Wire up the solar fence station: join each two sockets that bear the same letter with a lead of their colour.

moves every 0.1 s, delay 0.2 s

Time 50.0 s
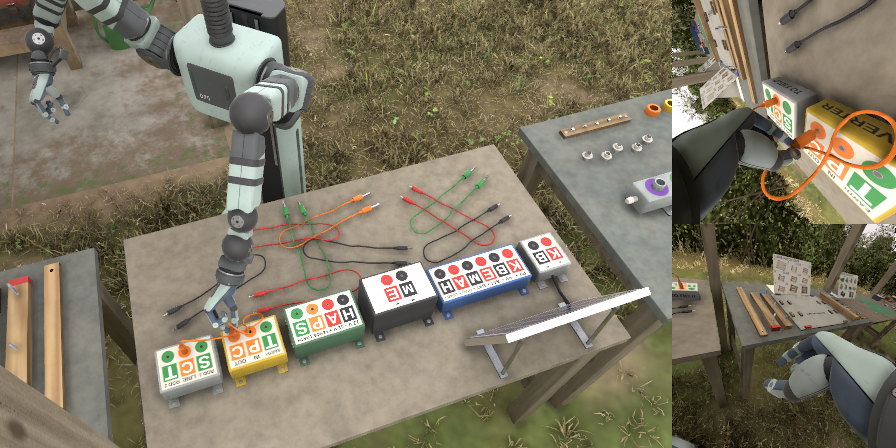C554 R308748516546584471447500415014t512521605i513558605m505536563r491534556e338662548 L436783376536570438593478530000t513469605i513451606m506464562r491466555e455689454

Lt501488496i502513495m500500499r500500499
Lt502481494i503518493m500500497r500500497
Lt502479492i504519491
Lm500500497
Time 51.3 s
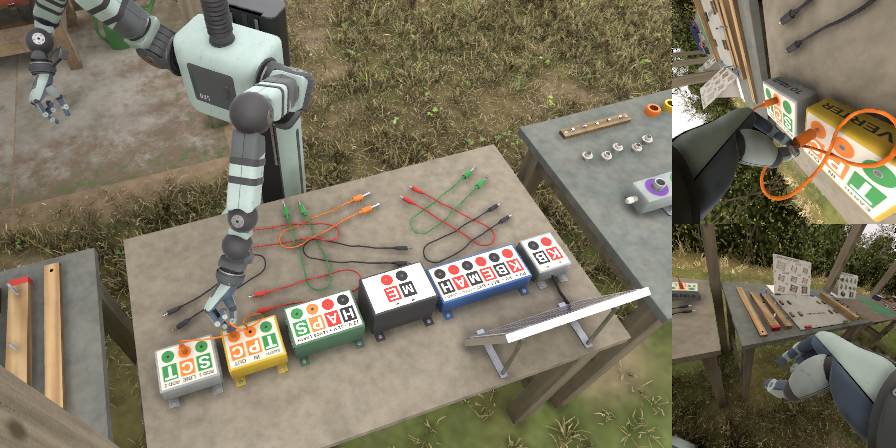C554 R308748516546584471447500415014t512521605i513558605m505536563r491534556e338662548 L436783375536570438593478530000t514466604i513454606m506463554r491466549e455689454

L503513502
L504516503r500499499
L504519503
L505521504
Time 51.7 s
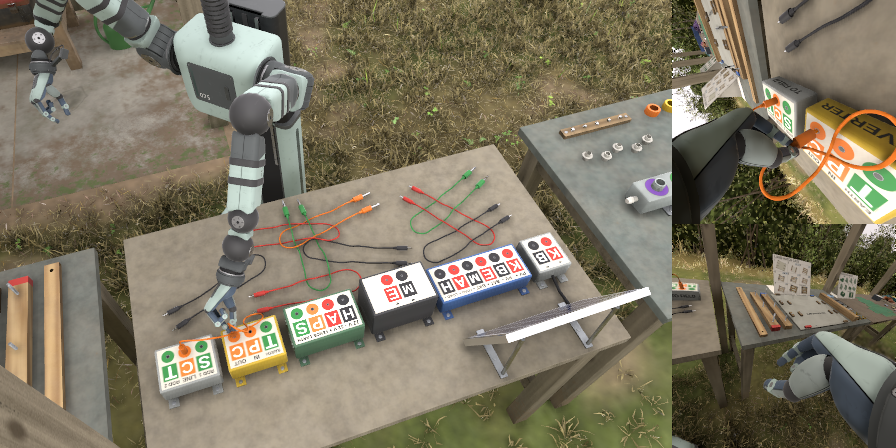C554 R307748516546584471447500415014t512521605i513558605m505536563r491534556e337662548 L436784375536569437593479530000t513466605i514455606m506463553r491465547e455690453

L505522504
L505519505e503511494
L507523506
L507524506
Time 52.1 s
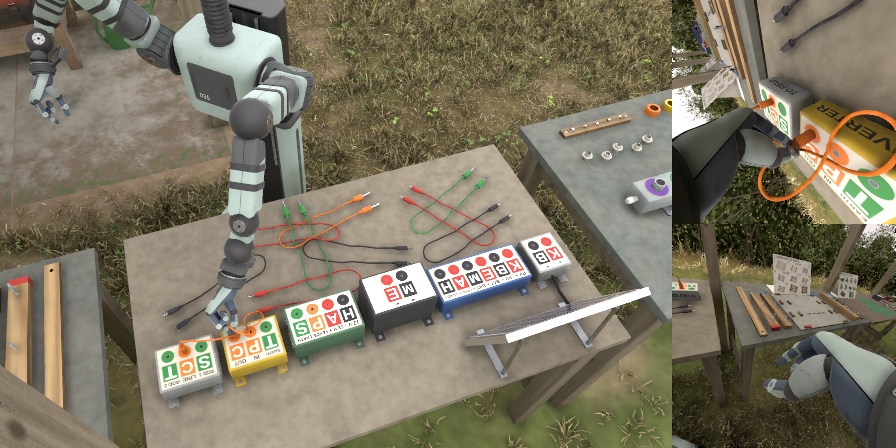C554 R307748516546584471447500415014t512521605i513558605m505536563r491534556e337662548 L436787375535568436593480530000t512467605i514455606m506463553r491464547e455692452

L508524506
L507521505
L506515505
L504508504
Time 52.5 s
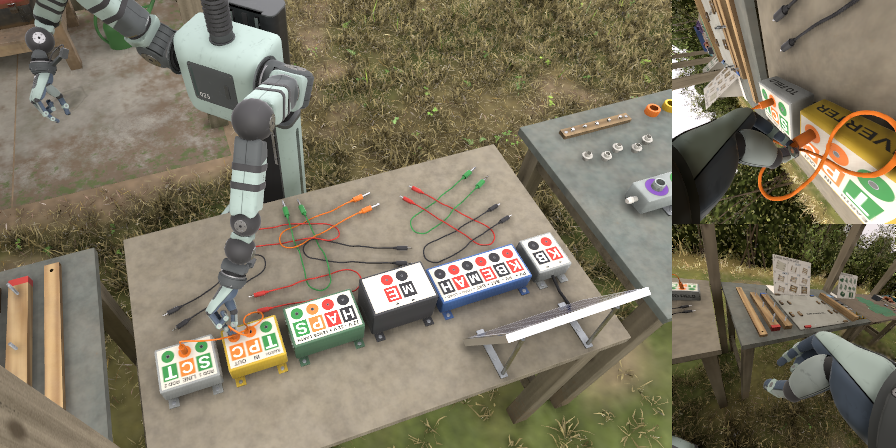C554 R307748517546584471447500415014t512521605i513558605m505536563r491534556e338662547 L436787375535568435593481530000t512467605i514455606m506463553r491464547e456693452

L501502503
L501500503
L501500503
hold
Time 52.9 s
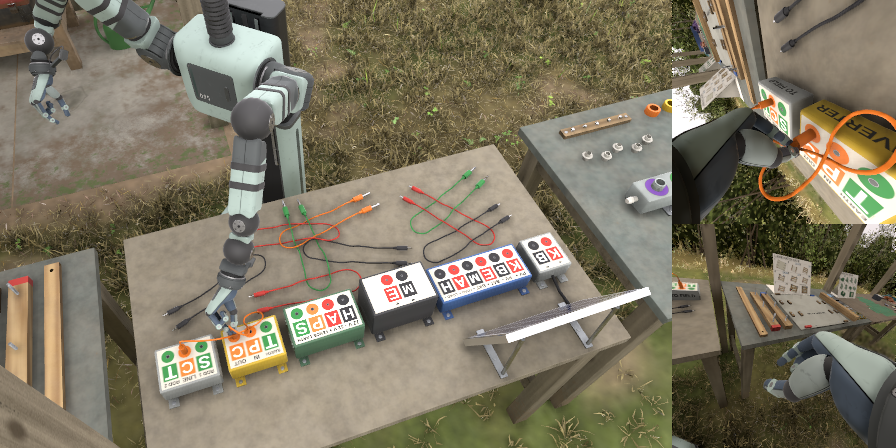C554 R308748515546584471447500415014t512521605i513558605m505536563r491534556e338662548 L436786375536570438593479530000t513466605i514455606m506463553r491464547e455691453

hold
hold
L501499501500500500500
hold
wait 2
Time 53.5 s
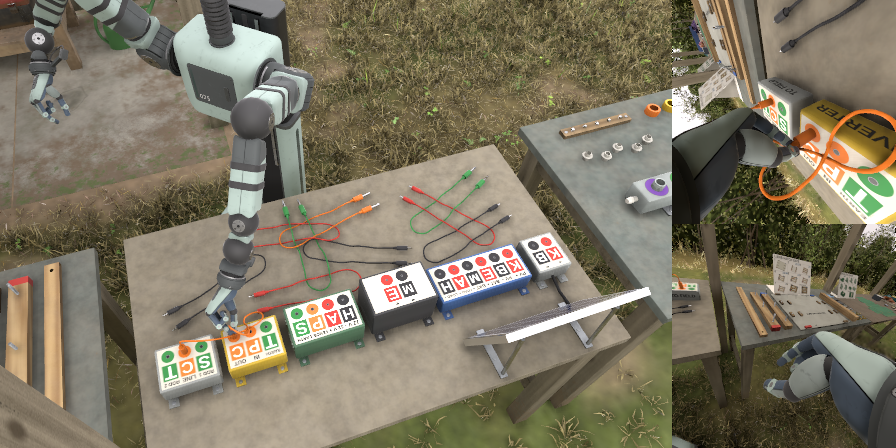C554 R308748516546584471447500415014t512521605i513558605m505536563r491534556e338662548 L436786375536570438593478530000t514466605i514455606m506463553r491464547e455691453

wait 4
R510504487499499499500 L501499501t501483493
R519509471499499498500 Lt500491496i502510496m500500502r500501502
R525512462499498498500 Lt499504499i500496499m500500505r500501504
R527513459499498498500 L500498502t498513500i499488500m500502507r500502508
R528514458498498497500 L499492508t499514500i499487499
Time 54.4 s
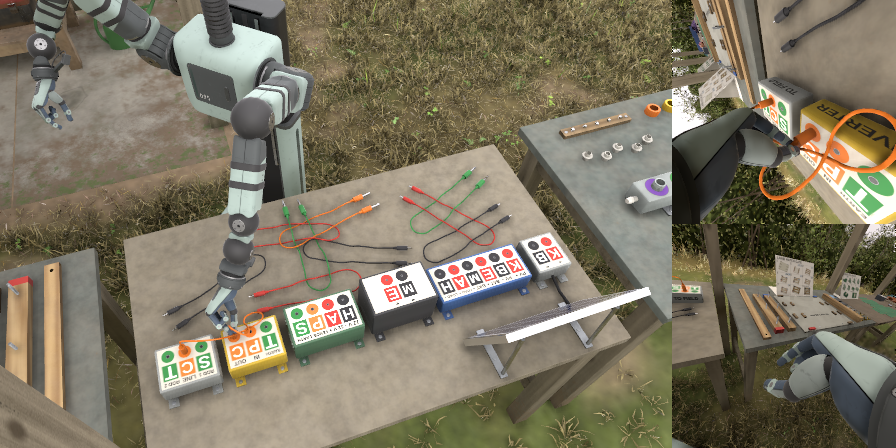C554 R313751507548583471448500415014t512521605i513558605m505536563r491534556e339663541 L436786375536570438593478530000t514466604i514455606m506463554r491465548e455691453

R527514459498498497500 L497484515501499500500t499511500i499489499m500500502
R527513459498498498500 L498477520503497501500t500504500i500496500m500500502
R527513459498498498500e512513467 L501474523505494503500
R527513459499498497500 L506476522508491505500
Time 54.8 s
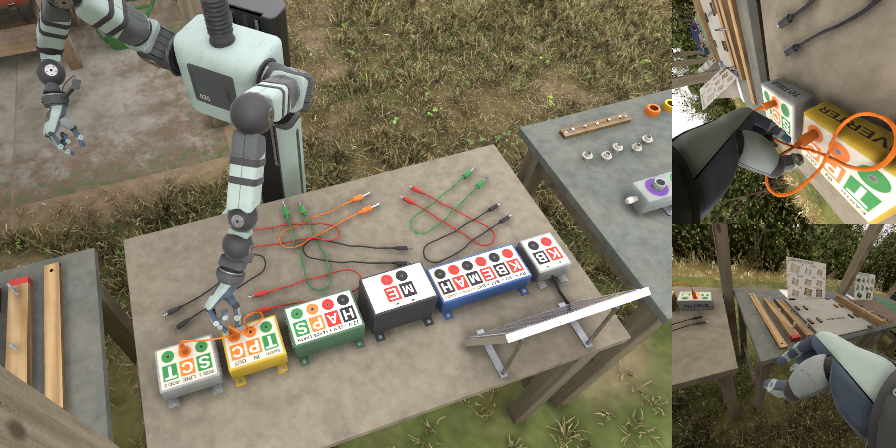C554 R324757489552580471451500413014t512521605i513558605m505536563r491534556e342666530 L435782379537571439593478531014t513480604i513442605m506464560r491466555e455685457

R528513458499498497500 L509480520511489507500m499499501
R528513457498498498500 L510482519512488508500
R527514458498498498500 L511483519512487508500m500499501
R526514459498498497500 L512483519511488508500
